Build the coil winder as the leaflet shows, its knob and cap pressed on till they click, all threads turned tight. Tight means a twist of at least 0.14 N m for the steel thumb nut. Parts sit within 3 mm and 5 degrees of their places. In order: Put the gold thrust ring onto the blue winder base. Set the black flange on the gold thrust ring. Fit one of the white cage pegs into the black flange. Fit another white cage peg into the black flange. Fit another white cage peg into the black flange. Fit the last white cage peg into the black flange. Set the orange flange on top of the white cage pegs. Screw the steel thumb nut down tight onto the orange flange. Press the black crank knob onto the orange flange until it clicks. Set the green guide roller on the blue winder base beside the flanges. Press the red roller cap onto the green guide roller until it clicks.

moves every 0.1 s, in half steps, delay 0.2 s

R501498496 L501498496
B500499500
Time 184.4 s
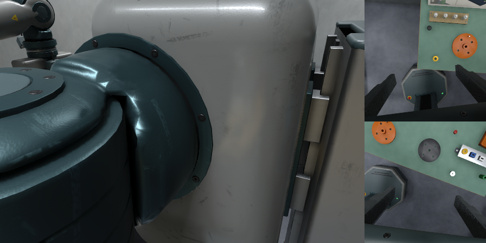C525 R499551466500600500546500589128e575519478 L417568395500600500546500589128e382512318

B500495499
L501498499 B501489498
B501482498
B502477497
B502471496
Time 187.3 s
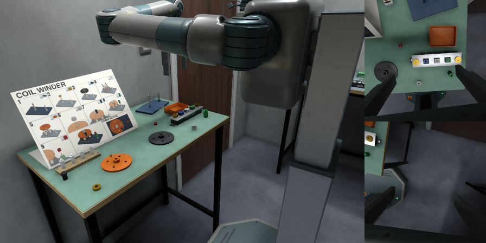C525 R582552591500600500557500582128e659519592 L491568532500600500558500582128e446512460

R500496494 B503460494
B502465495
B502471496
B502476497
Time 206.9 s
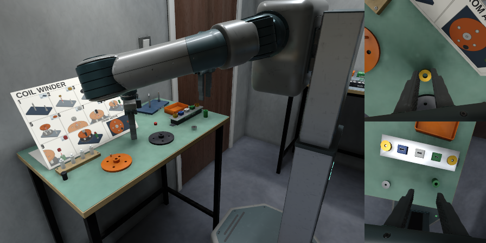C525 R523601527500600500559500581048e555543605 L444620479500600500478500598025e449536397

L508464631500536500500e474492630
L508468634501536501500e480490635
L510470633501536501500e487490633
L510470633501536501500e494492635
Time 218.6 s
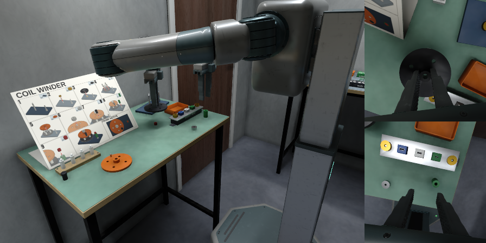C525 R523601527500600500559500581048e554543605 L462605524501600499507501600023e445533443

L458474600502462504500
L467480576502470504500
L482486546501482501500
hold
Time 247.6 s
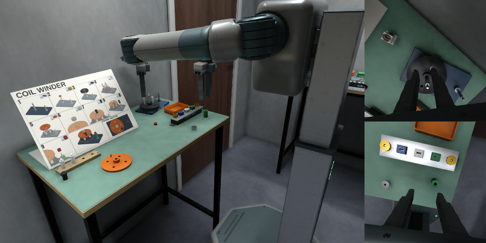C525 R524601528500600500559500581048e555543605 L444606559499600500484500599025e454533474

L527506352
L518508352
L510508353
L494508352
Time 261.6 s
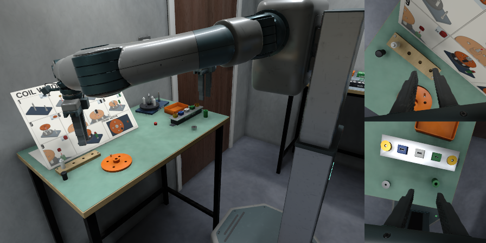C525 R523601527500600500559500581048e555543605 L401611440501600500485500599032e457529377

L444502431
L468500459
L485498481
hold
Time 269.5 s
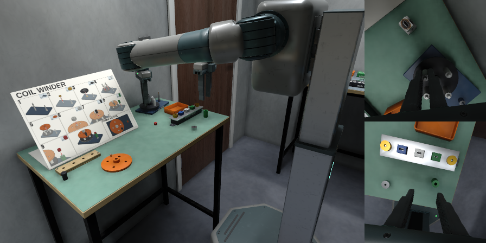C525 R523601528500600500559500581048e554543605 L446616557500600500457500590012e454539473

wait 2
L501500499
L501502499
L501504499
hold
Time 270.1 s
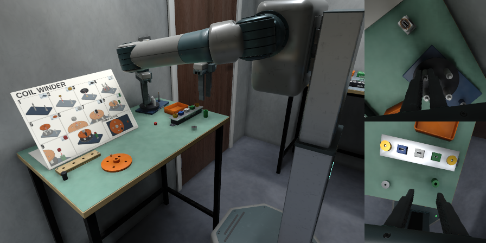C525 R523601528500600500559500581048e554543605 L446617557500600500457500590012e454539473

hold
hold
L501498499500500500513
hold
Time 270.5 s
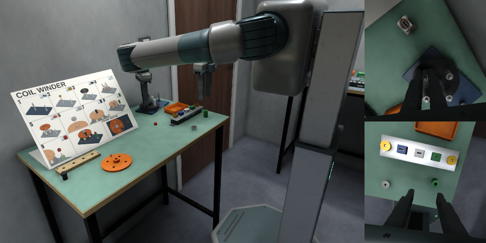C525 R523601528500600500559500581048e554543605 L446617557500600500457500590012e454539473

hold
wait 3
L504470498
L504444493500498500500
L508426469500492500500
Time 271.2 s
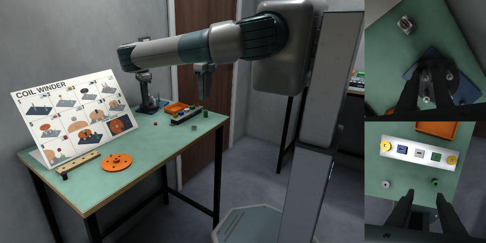C525 R523601528500600500559500581048e554543605 L446618557500600500457500590025e454539473

L512434435500486500521
L517458400500480500500
L516482378500474500500
L513500367500472500500
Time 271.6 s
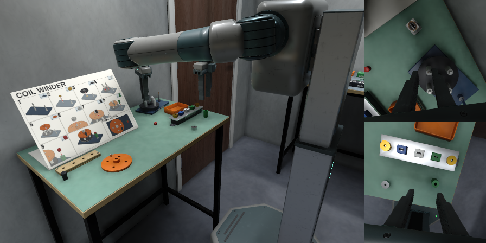C525 R524601528500600500559500581048e555543605 L447607551500600500453500588046e450534464

L509508363499470499500
L499510364499470499500
L490510364499470499500
L485510365499472499500
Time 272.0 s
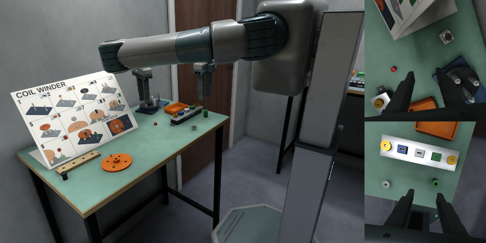C525 R523601527500600500559500581048e555543605 L448607530499600501439499579046e445534442

L483510363499472499500
L482510365499472499500
L482508365499470499500
L482508368499470499500e520492373
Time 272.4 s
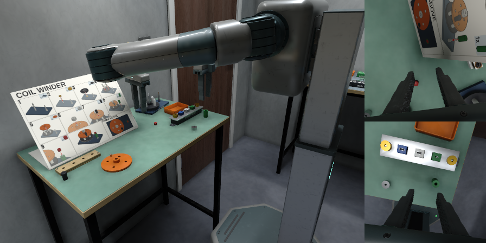C525 R523601527500600500559500581048e555543605 L446609507500600501427499568046e445535419

L482508368499472499500e525486380
L482508368499472499500e532490382
L482508368500472500500e539490380
L483506366499470501500
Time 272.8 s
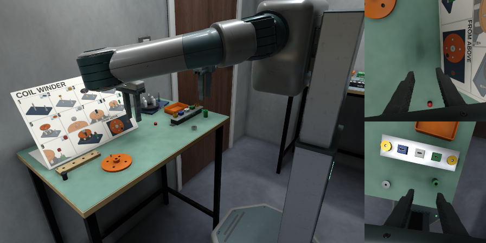C525 R523601527500600500559500581048e555543605 L442610485500600501416500555046e449533398

L480506366499472501500
L482508368499472499500
L480508366499472499500
L482512370500472500500
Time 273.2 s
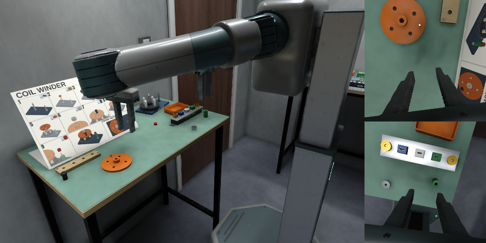C525 R523601527500600500559500581048e555543605 L439612463500600500408500540046e457531377

L484516377499474501500
L487530408499480501500
L494540442
L498534476500494500500
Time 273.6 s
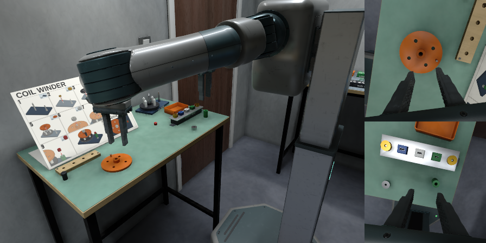C525 R523601527500600500559500581048e555543605 L435614441500600500403500525046e467529362

hold
hold
hold
hold
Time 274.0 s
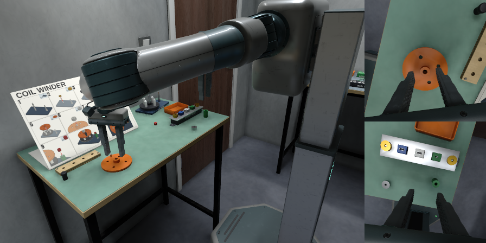C525 R523601528500600500559500581048e555543605 L434620436500600500402500521046e468529361

hold
hold
L503498503
hold
hold
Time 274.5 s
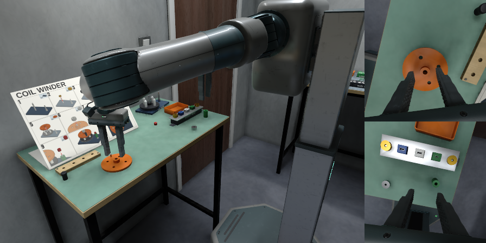C525 R523601527500600500559500581048e555543605 L434620436500600500402500521046e468529361

hold
L507512501
L508526500
L508538500
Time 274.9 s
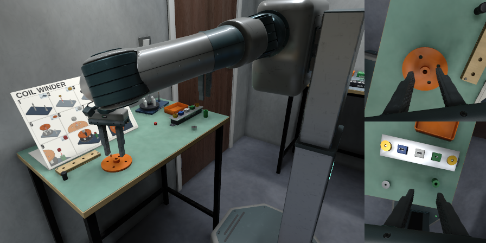C525 R523601527500600500559500581048e555543605 L434620436500600500402500521046e468530361

L506536500
L503524500
hold
hold
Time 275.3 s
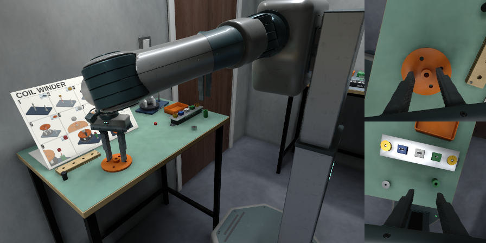C525 R523601527500600500559500581048e555543605 L435626436500600500402500521046e468531362

hold
L503496500500500500460
L503496500500500500460
L503498500500500500463
hold
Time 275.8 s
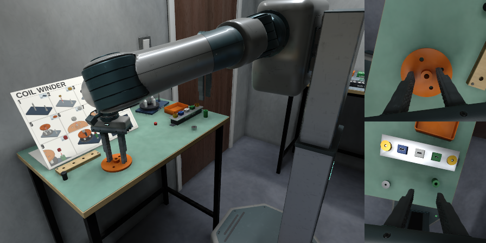C525 R523601527500600500559500581048e555543605 L435627436500600500402500521038e468532362

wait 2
L503468503
L504436507500502500500
L508406529500514500500
L516400556499528501500e475482529
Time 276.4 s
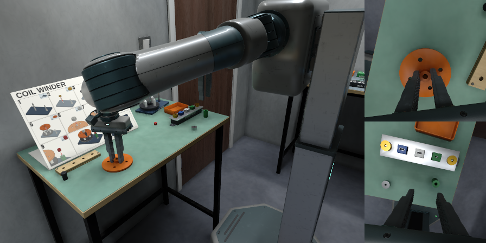C525 R523601527500600500559500581048e555543605 L435625436500600500402500521023e468531361

L523418590499546501500
L526444615500558500500
L529468626499564499500
L529478632500566500500
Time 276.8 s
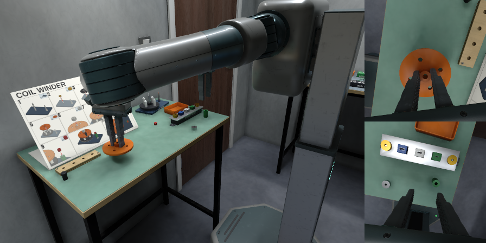C525 R523601527500600500559500581048e555543605 L437610446499600500407499538023e463529368

L532480632500566500500
L532480632500568500500e446508619
L532480632500568500500e450500623
L532480632500566500500
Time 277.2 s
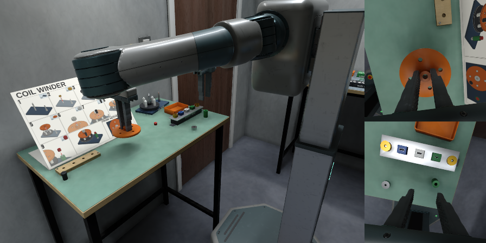C525 R523601528500600500559500581048e555543605 L441607465500600500425500566023e455531382

L532480632501566501500
L532480632503566500500
L531480631503568500500
L528480631500566500500
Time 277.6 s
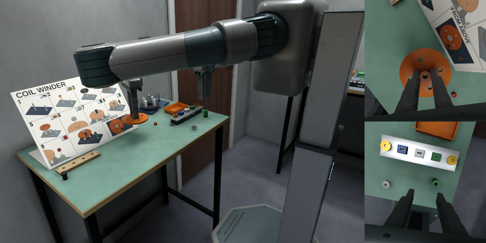C525 R523601527500600500559500581048e555543605 L446604487500600499456501590023e447531403

L519480631501566501500
L510480633501566501500
L495482630501568501500
L485480629501568501500
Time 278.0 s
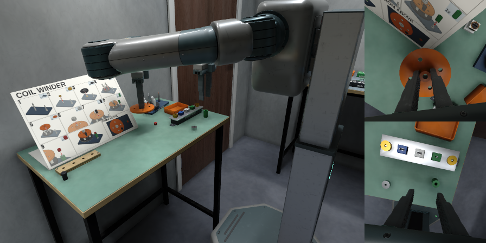C525 R523601527500600500559500581048e554543605 L450601512500600500498500600023e444531430

L476480628501566501500
L470482623501564501500
L473496601501552501500
L480508571501538501500
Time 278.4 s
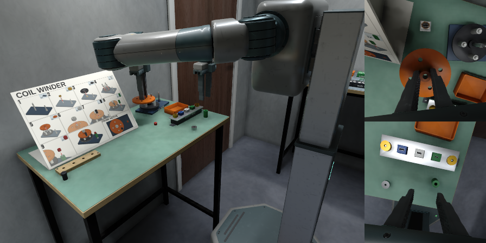C525 R523601528500600500559500581048e554543605 L448599531501600500532500595023e445529446

L488512539503522503500
hold
L499502501501502501500
hold
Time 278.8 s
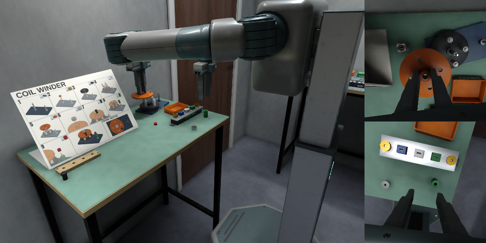C525 R523601528500600500559500581048e554543605 L444599546501600500556500583023e448529460

hold
hold
hold
hold
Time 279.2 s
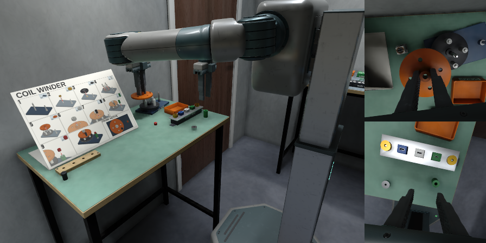C525 R523601527500600500559500581048e554543605 L444600546500600500556500583023e448530460

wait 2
L509498522
L516500548
L525500576499502501500
L530502588
L529500583
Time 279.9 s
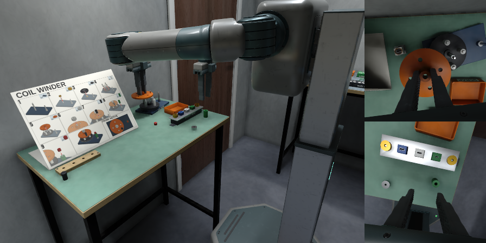C525 R523601527500600500559500581048e554543605 L445600550501600500556499583023e451530467

L525502567
L517506541
L508514518
L503520503
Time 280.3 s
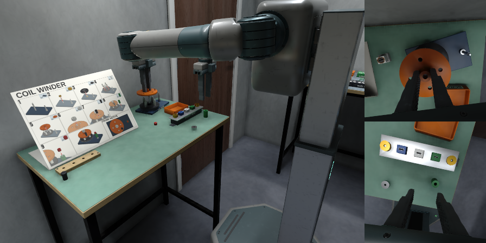C525 R524601528500600500559500581048e554543605 L449601564500600499557501582023e456530479

L501524499
L501524499
L503520500
L503512500
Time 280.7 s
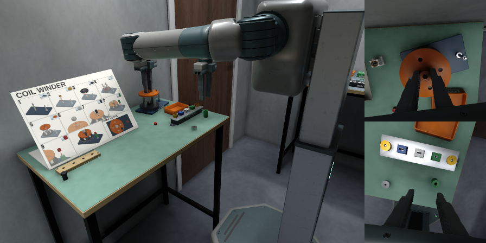C525 R523601528500600500559500581048e554543605 L450604565500600500557500582023e457532480

hold
hold
hold
hold
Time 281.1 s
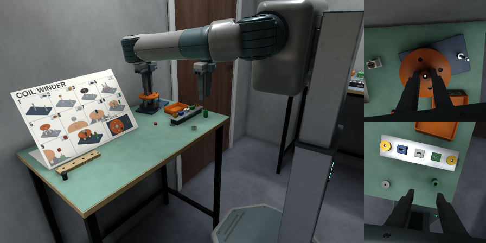C525 R523601528500600500559500581048e554543605 L450607565500600500557500582023e457533480

hold
L503508497
L503518497
L503524497
L501520499
L501512499
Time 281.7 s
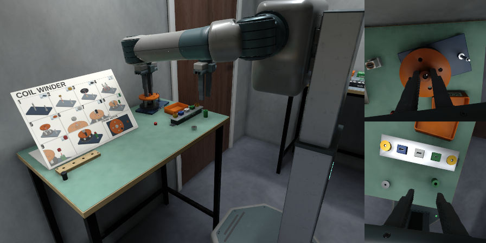C525 R523601528500600500559500581048e554543605 L450609565500600500557500582023e457534480

hold
hold
hold
hold
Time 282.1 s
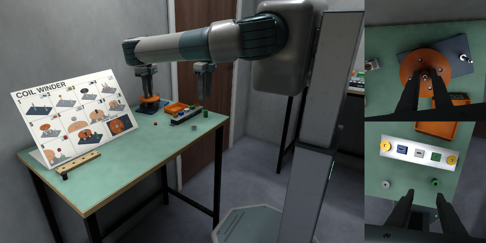C525 R523601528500600500559500581048e554543605 L450611565500600500557500582023e458536480

hold
L501498499500500500512
hold
hold
hold
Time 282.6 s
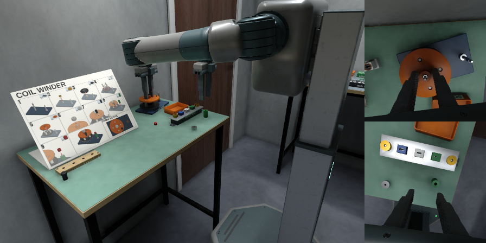C525 R523601528500600500559500581048e554543605 L450611565500600500557500582035e458536480

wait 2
R492508482 L501468499
R482518461 L501440493500498500500
R468532434 L497424462500484500500
R458542416 L492438424500470500500
R455548405 L487464389500456500500
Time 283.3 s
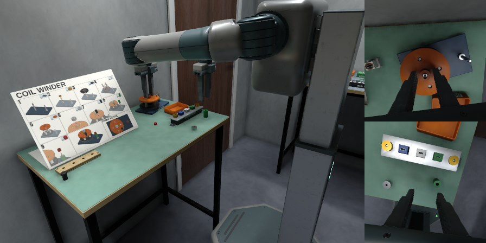C525 R522602526500600500559500581048e553544603 L450608565500600500557500582035e457534480

R452550402 L483488369501448499500
R455554408 L485504362501444499500
R459558421 L486510360499442499500
R473558444 L486512360499442499500
